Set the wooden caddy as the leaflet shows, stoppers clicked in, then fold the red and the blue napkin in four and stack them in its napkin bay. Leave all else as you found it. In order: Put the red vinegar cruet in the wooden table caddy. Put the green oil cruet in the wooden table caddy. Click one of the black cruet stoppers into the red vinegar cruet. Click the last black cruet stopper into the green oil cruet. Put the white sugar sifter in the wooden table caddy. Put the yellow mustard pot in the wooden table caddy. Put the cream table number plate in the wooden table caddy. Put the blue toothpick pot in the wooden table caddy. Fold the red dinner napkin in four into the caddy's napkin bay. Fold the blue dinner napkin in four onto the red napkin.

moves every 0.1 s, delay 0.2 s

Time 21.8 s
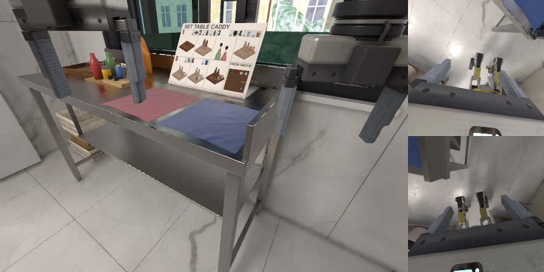C532 R541534305500600500599500483110e596491260 L460521309500600500599500483110e400483272 E510532

hold
R500499500 L500499500
R500495500e500495500 L500495500e500495500
R500489500e500489500 L500490500e500489500
R500485500e500484500 L500485500e500484500
R500481500e500481500 L500481500e500481500
R500477500e500479500 L500477500e501479500
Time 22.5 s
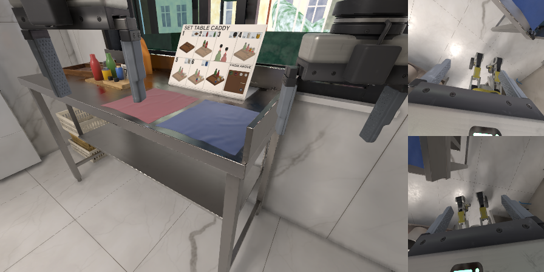C532 R541534305500600500599500483110e596490260 L460521309500600500599500483110e400482272 E510532

R500474500e499478500 L500474500e501478500
R500476500e499478500 L500475500e501478500
R500479500e500479500 L500479500e500479500
R500480500e500479500 L500480500e500480500
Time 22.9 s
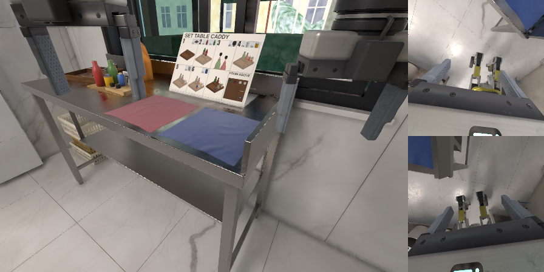C532 R541532305500600500599500483110e596489259 L460519309500600500599500483110e401482272 E510532

R500480500e500480500 L500480500e500480500
R500480500e500480500 L500480500e500480500
R500480500e500480500 L500480500e500480500
R500480500e500480500 L500480500e500480500
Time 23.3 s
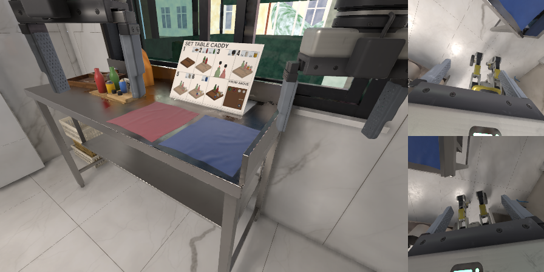C532 R541532305500600500599500483110e595490259 L460519309500600500599500483110e401483272 E510532

R500481500e500480500 L500481500e500480500
R500480500e500480500 L500480500e500480500
R500481500e500480500 L500481500e500480500
R500480500e500480500 L500480500e500480500
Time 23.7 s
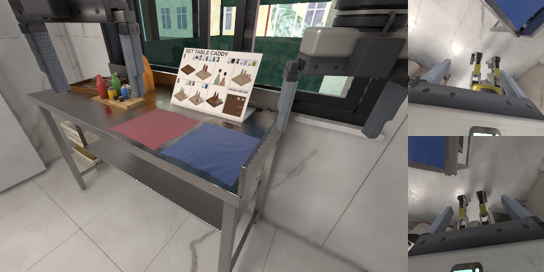C532 R541532305500600500599500483110e595489259 L460519309500600500599500483110e401482272 E510532

R500481500e500480500 L500481500e500480500
R500480500e500480500 L500480500e500480500
R500480500e500480500 L500480500e500480500
R500479500e500480500 L500479500e500480500
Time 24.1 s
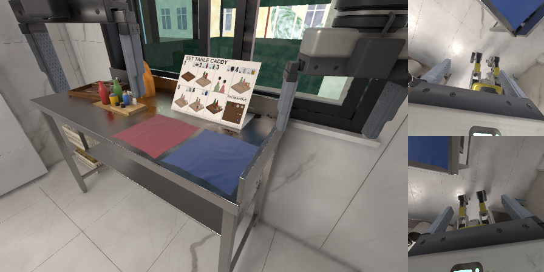C532 R541532305500600500599500483110e595489259 L460519309500600500599500483110e401482272 E510532

R500481500e500480500 L500481500e500480500
R500481500e500480500 L500481500e500480500
R500480500e500480500 L500481500e500480500
R500480500e500480500 L500480500e500480500
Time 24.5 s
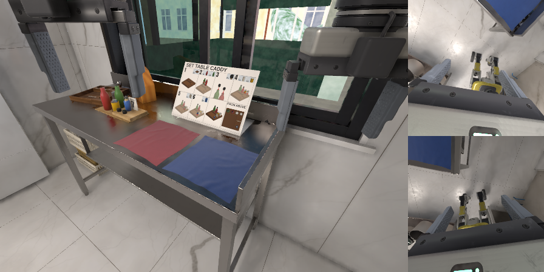C532 R541532305500600500599500483110e595489259 L460519309500600500599500483110e401482272 E510532

R500482500e501481501 L500482500e499481501
R500487500e502482501 L500486500e498482501
R500492500e501488500 L500492500e498488500
hold
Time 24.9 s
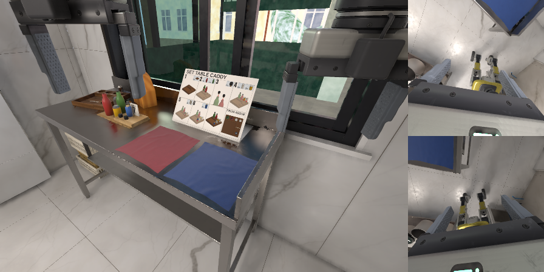C532 R541533305500600500599500483110e596490260 L460520309500600500599500483110e400482272 E510532

hold
hold
hold
hold
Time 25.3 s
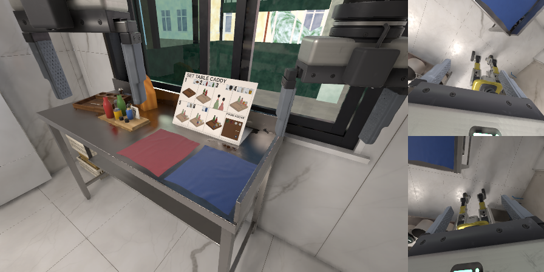C532 R541534305500600500599500483110e596491260 L460521309500600500599500483110e400483272 E510532

R515512496506500499500
R530525492512500498500
R537531489515500498500
R537530489515500497500
R536530489515500497500e533526462
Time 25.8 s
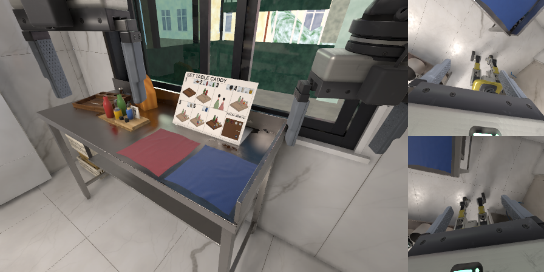C532 R549541302502599512599500483110e607497251 L460521309500600500599500483110e400483272 E510532

R535530490515500497500e530530460
R535529489514500497500e527535459
R532527490512500498500
R519516494508500499500
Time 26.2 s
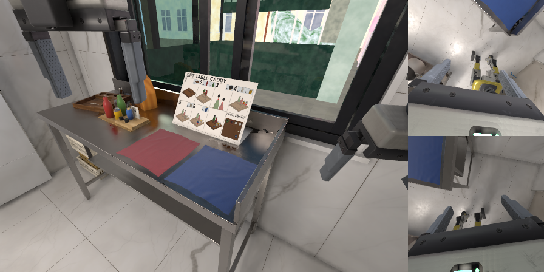C532 R565554298506594534599500483110e620510234 L460521309500600500599500483110e400483272 E510532

R506505498503500499500
hold
R500500500
R501500500
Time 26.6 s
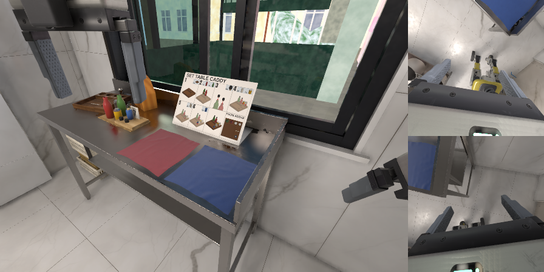C532 R571560296507590543599500483110e624517227 L460521309500600500599500483110e400483272 E510532

B501500504
B503500512
B506500521
R499500501 L499500501 B509500529
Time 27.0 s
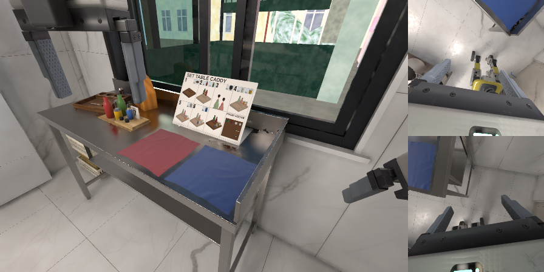C532 R572560296507590543599500483110e623517228 L460521309500600500599500483110e400483272 E510532

B511500537
B513501544
B515501551
R499500501 L499500500 B517501558
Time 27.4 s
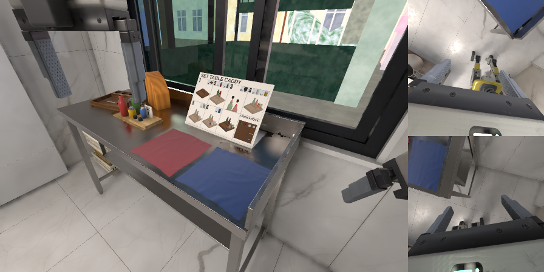C532 R571560296508590543599500483110e623517230 L459521309500600500599500483110e399483271 E510532

B518501564
B520501569
B521501573
B522502577
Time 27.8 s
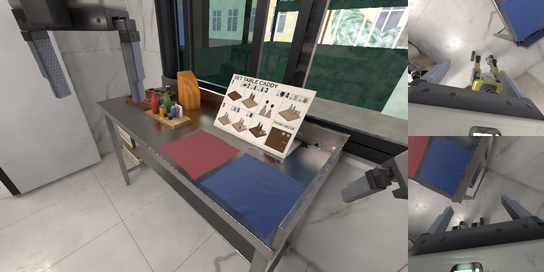C532 R571560296508590543599500483110e623516232 L459521309500600500599500483110e399484271 E510532

B523502579
B524502581
L499500500 B524502582
B524502583
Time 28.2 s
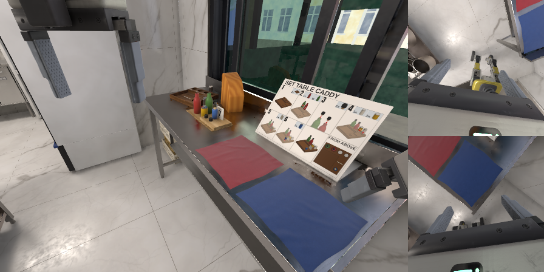C532 R571560296508590543599500483110e623516233 L459521309500600500599500483110e398484270 E510532

B524501582
B523501580
B522502577
B521502574
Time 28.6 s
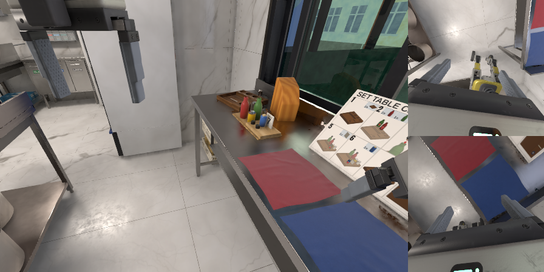C532 R571560296508590543599500483110e623516233 L459521309500600500599500483110e398484270 E510532

B520501570
B519501564
B517501558
L501500500 B515501553
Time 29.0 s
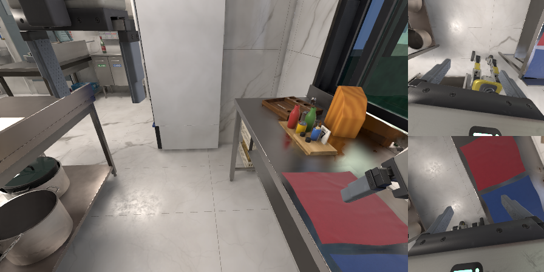C532 R571560296508590543599500483110e623516231 L459521309500600500599500483110e399484271 E510532

B513501546
B511500538
B509500530
R501500499 B507500522
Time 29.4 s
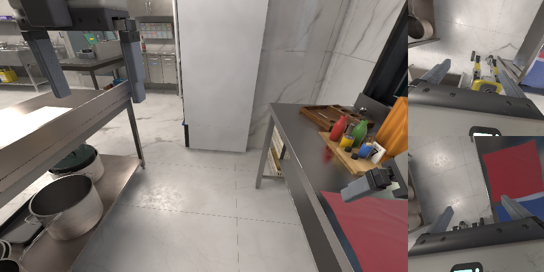C532 R571560296508590543599500483110e624516230 L459521309500600500599500483110e400484271 E510532

B504500514
L501500500
B503500501
R501500499 B507500499
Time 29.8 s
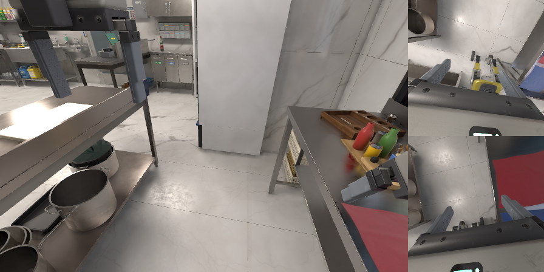C532 R571560296508590543599500483110e624517227 L459521309500600500599500483110e400483272 E510532

B512500498
R500500501 B517500497
B523500497
B528500497
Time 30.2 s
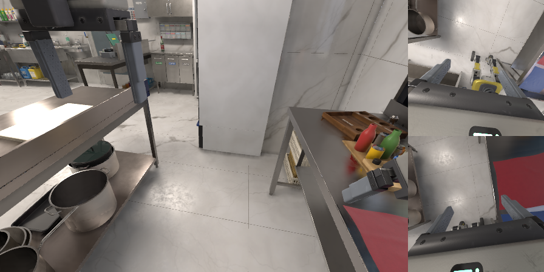C532 R572560296508590543599500483110e624517228 L460521309500600500599500483110e401483274 E510532

B532500496
B536500495
B541500495
B545500495
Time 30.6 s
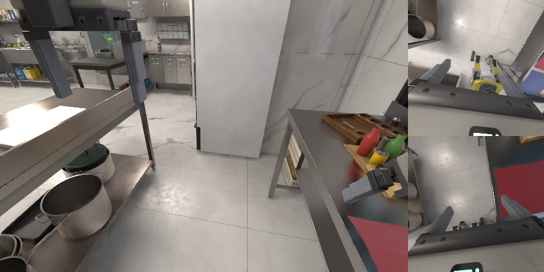C532 R572560296508590543599500483110e624517229 L460521309500600500599500483110e401483275 E510532

B549499494
B553499493
B557500493
B560500492
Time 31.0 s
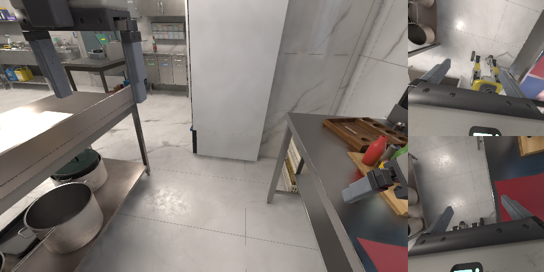C532 R572560296508590543599500483110e624517230 L460521309500600500599500483110e401483276 E510532

B562500492
L500500500 B565499492
B567499491
B570499491
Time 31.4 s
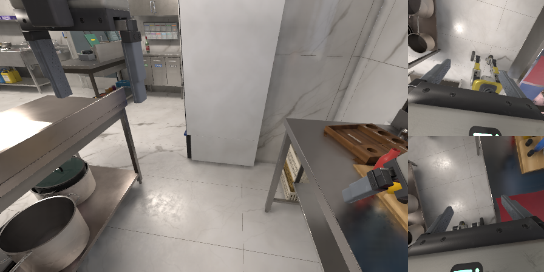C532 R572560296508590543599500483110e624517230 L460521309500600500599500483110e401483276 E510532

B571500491
B573500491
B574499490
B575499490
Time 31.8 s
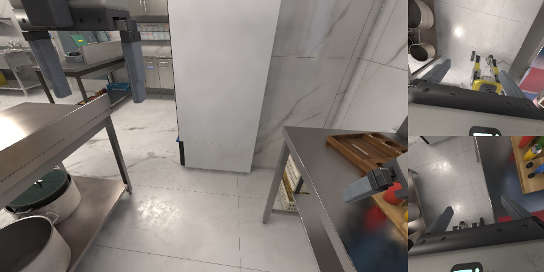C532 R572560296508590543599500483110e624517231 L460521309500600500599500483110e401483276 E510532

B574499490
B574500491
B574500491
B574499491
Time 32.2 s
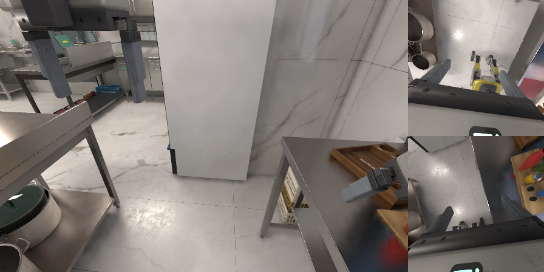C532 R572560296508590543599500483110e624517231 L460521309500600500599500483110e401483276 E510532

B573499490
B572499491
B570500491
B567500491
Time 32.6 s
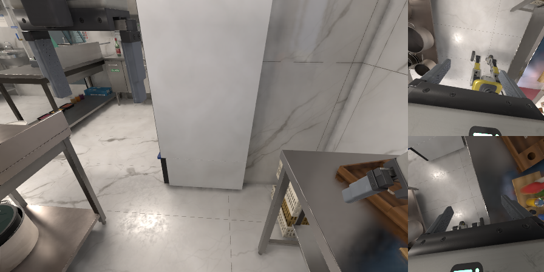C532 R572560296508590543599500483110e624517231 L460521309500600500599500483110e401483276 E510532

B565499491
B562499492
B559500493
B556500493
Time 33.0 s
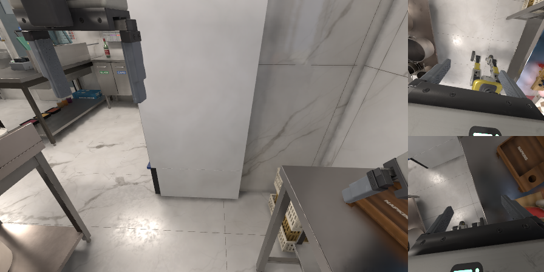C532 R572560296508590543599500483110e624517230 L460521309500600500599500483110e401483276 E510532

B553500493
B549499494
B545499494
B541500495
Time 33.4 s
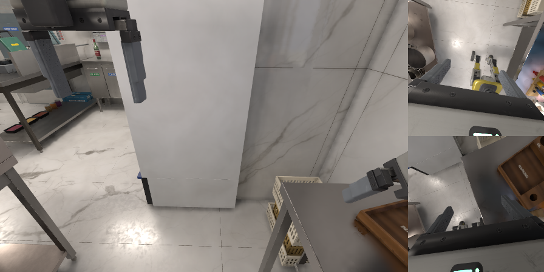C532 R572560296508590543599500483110e624517229 L460521309500600500599500483110e401483275 E510532

B536500495
B532500496
B527500497
B522500497
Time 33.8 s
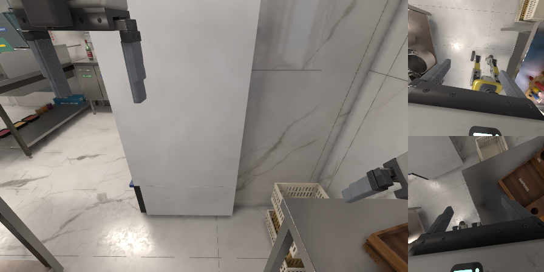C532 R572560296508590543599500483110e624517228 L460521309500600500599500483110e401483274 E510532

B517500498
B512500498
B507500499
hold
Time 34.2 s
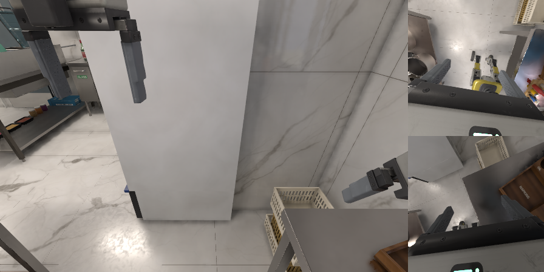C532 R572560296508590543599500483110e624517227 L460521309500600500599500483110e400483273 E510532

B501500496
B500500491
B501500484
B501500478
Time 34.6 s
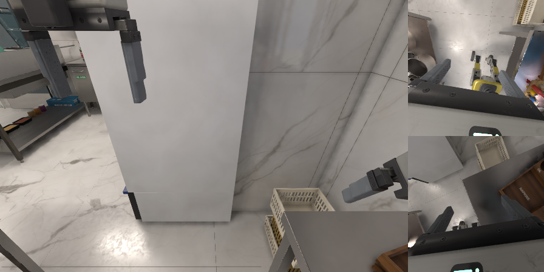C532 R572560296508590543599500483110e624517227 L460521309500600500599500483110e400483272 E510532

B502500473
L501500500 B502500468
B502500462
R501500500 B502500456
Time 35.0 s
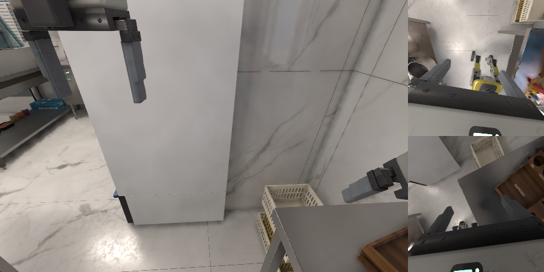C532 R572560296508590543599500483110e624517226 L460521309500600500599500483110e401483274 E510532

R501500499 B503500451
B503500446
B503500442
B503500438
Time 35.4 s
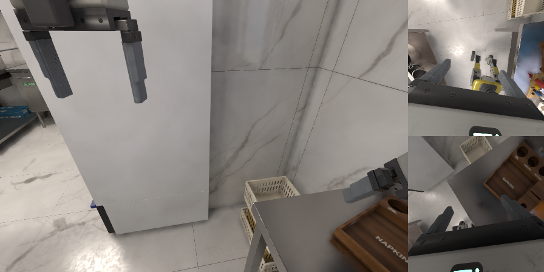C532 R572560295508590543599500483110e624517224 L460521309500600500599500483110e402483275 E510532

B503500434
B504500430
B504499426
L501500501 B504499423
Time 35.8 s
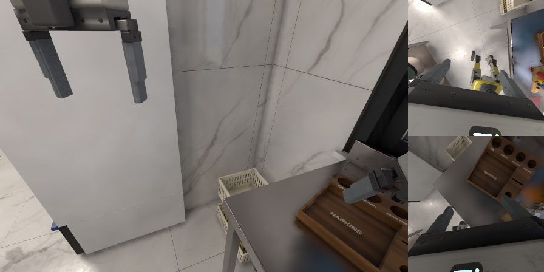C532 R572560295508590543599500483110e624517223 L460521309500600500599500483110e402483275 E510532

B504500421
B504500420
R500500500 B504500418
B504500416
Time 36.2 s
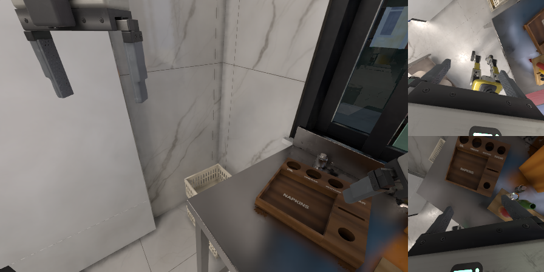C532 R572560295507590543599500483110e624517223 L460521310500600500599500483110e402483276 E510532

B505500415
B505499414
B504499414
B504499415
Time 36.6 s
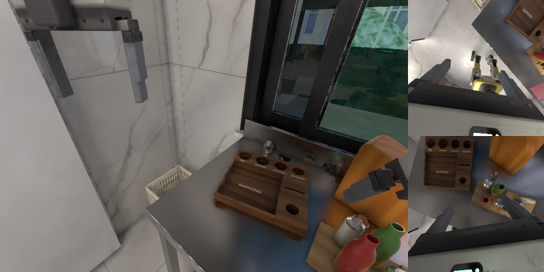C532 R572560295507590543599500483110e624517223 L460521310500600500599500483110e403483276 E510532

R500500499 B504500416
B504500416
B504500418
B504500420
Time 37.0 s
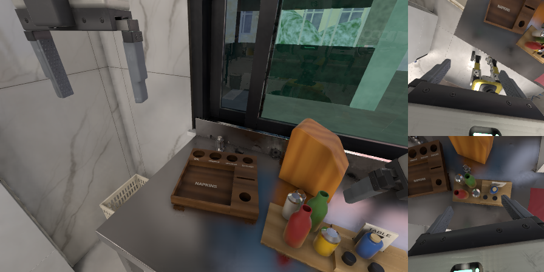C532 R572560295507590543599500483110e624517223 L460521310500600500599500483110e403483276 E510532

B504500423
B504500425
B504500428
B504500432
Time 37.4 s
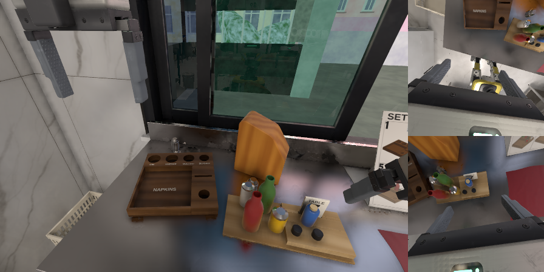C532 R572560295507590543599500483110e624517223 L460521310500600500599500483110e402483275 E510532

B504499436
B503499440
B503500444
L499500499 B502500449
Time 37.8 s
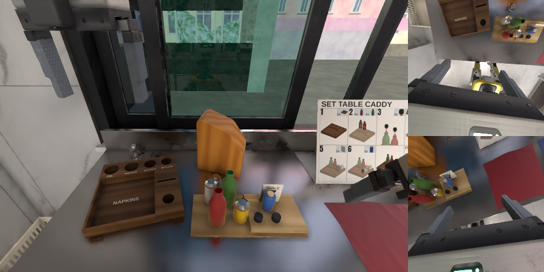C532 R572560295507590543599500483110e624517227 L460521310500600500599500483110e401483272 E510532

B502500454
B502500459
B502500464
R499500501 B502500470
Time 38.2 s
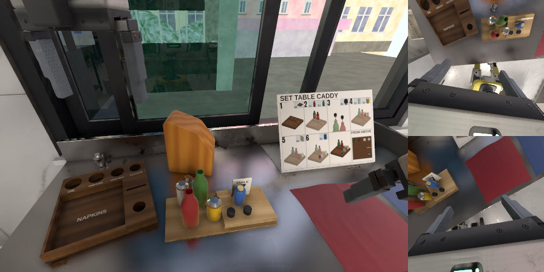C532 R572560295507590543599500483110e624517225 L460521309500600500599500483110e401483274 E510532

B501500476
B501500482
B501500487
L499500500 B500500493
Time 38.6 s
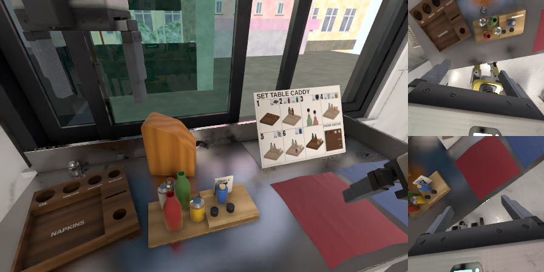C532 R572560295507590543599500483110e624517226 L460521309500600500599500483110e401483273 E510532

R499500501 L499500500
hold
hold
hold
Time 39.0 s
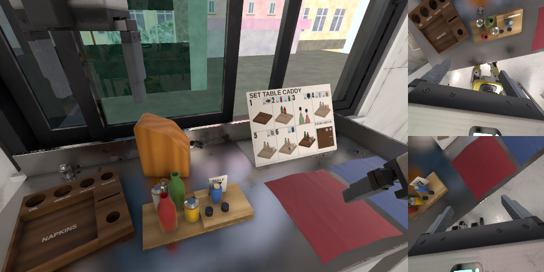C532 R571560296508590543599500483110e624517227 L460521309500600500599500483110e400483272 E510532

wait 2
E502501
E519513
E547532
E573550
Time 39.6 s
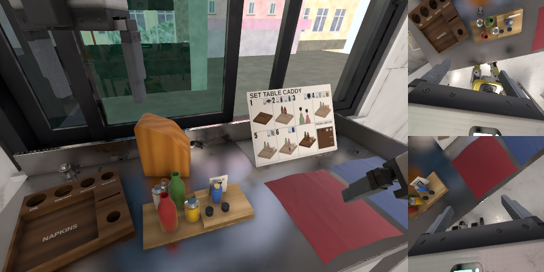C532 R572560296508590543599500483110e624517227 L460521309500600500599500483110e400483272 E510532

E582556
E569546
hold
hold
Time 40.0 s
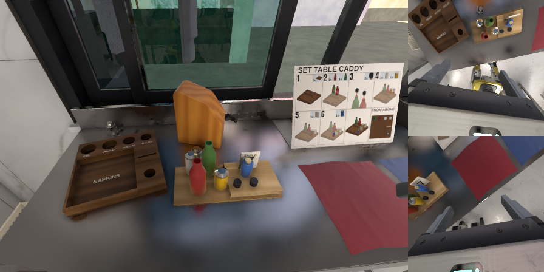C543 R589555273520590539590500455110e619512193 L486516319500600500589500455110e418479300 E526543

hold
hold
hold
hold
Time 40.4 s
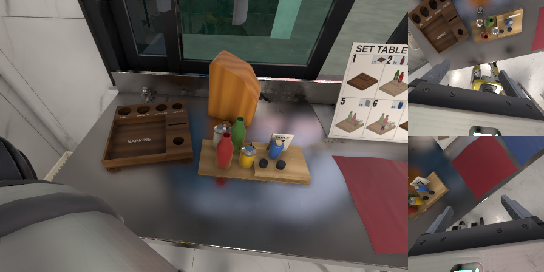C547 R593554264523590537584500446110e615510181 L495515320500600500584500446110e426477309 E532547

hold
L510520504501501499486
L520540507503502498472
L523549509503502498500e511508512
L522548508503502497483e512507511
L519548507504502497500
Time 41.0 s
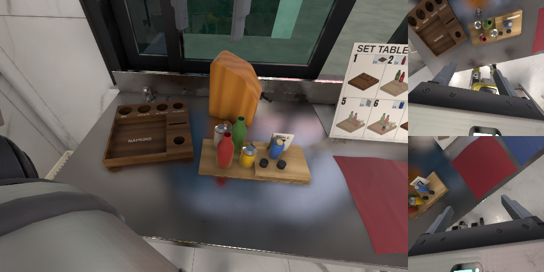C547 R593554264524590537584500446110e615510181 L501526322502600503583500445082e429480313 E532547

L517549507504502497500
L514547505
L510544504501500499500e513509510
L508542503e512514512
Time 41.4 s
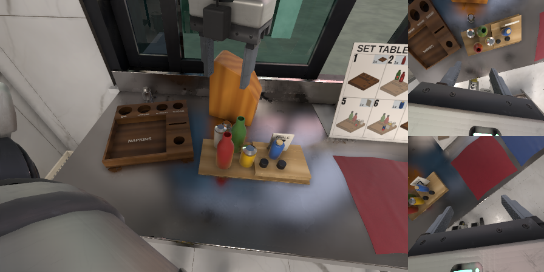C547 R593554264524590537584500446110e615510181 L509547325505600507582500442065e435484318 E532547

L506542502e510521516
L504543501
L502540501
L500524500e504514508
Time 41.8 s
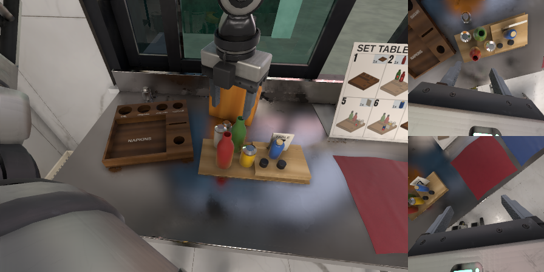C547 R593554264524590537584500446110e615510181 L512566326506600508582500442065e440492324 E532547

L500508500
hold
hold
L499515501
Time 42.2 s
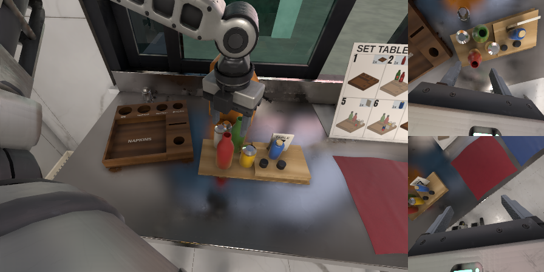C547 R593554264524590537584500446110e615510181 L512575326506600508582500442065e441496326 E532547

L499531502e504521509
L499537502e505526511
L499535501e506521508
L500533500e505523508
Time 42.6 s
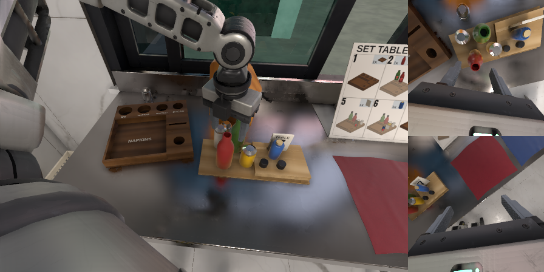C547 R593554264523590537584500446110e615510181 L512583327506600508582500442065e443502329 E532547

L500531500e505524507
L500521500e504515504
L500511500e501508502
hold
